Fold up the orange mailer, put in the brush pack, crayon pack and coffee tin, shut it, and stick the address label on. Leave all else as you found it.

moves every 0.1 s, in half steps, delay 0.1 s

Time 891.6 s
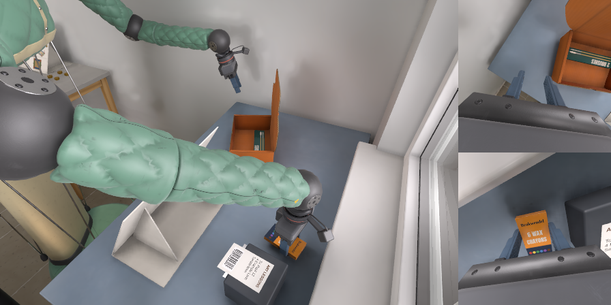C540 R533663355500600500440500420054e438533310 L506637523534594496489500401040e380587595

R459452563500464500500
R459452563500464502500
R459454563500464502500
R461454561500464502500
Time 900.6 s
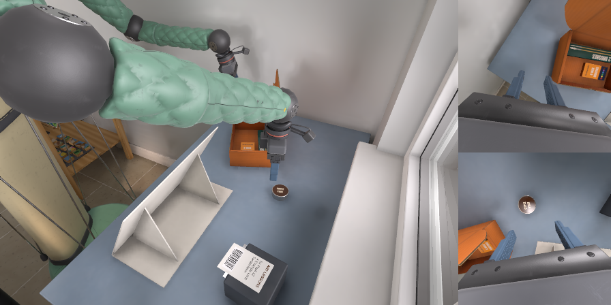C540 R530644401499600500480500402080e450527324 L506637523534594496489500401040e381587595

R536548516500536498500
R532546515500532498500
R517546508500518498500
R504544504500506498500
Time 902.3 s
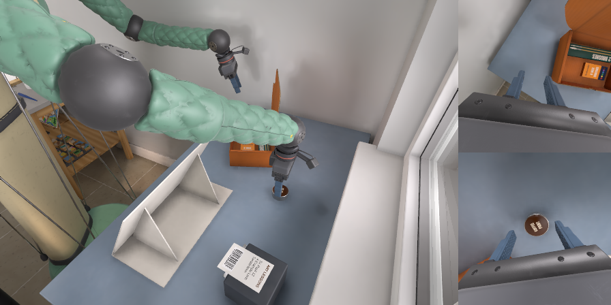C540 R537664405500600500458500409080e453540338 L506637523534594496489500401040e381587595

R496526496
R495524494
R495524494
R496522496
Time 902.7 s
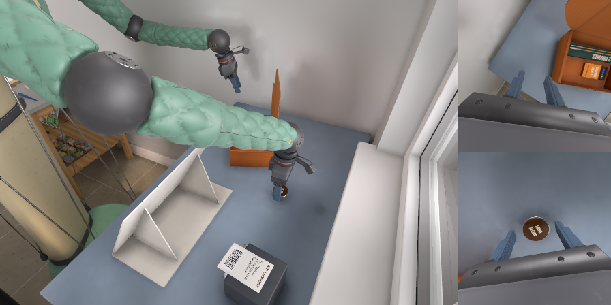C540 R537671404499600500458500409080e452545341 L506637523534594496489500401040e381587595

R496512498
R496502498
hold
R498496498500498500466
hold
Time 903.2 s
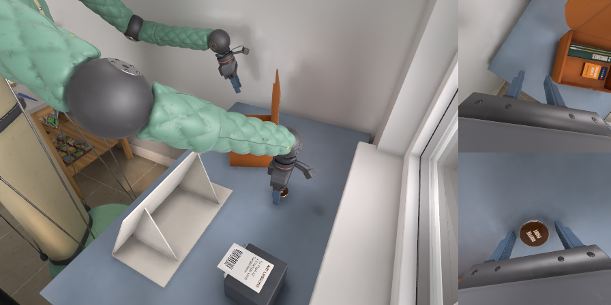C540 R536673404500600500459500409080e452546341 L506637523534594496489500401040e381587595

hold
R498498500
hold
hold
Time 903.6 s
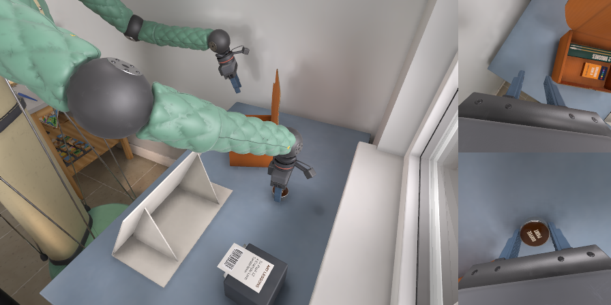C540 R537673404499600500459500409054e452546342 L506637523534594496489500401040e381587595

hold
R498498498502500500490
R498482498
R498454498e508480497
R481432494e505462473
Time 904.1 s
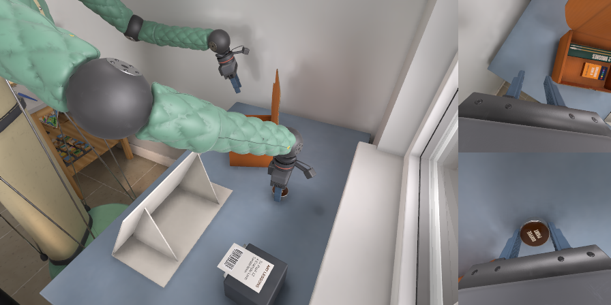C540 R536671404500600501459500409054e452543339 L506637523534594496489500401040e381587595

R448424484500494500500e492456443
R423424478500490500500e480456428
R420422483500490500500e478456434
R433438516500490502500
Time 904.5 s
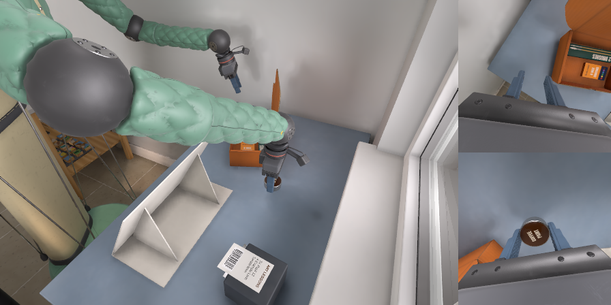C540 R525655401501600500463501407054e448531322 L506637523534594496489500401040e380587595

R455464561500488502500
R476482595498488502500e533510559
R488492610498490502500e541514580
R492496612500490500500e537518582
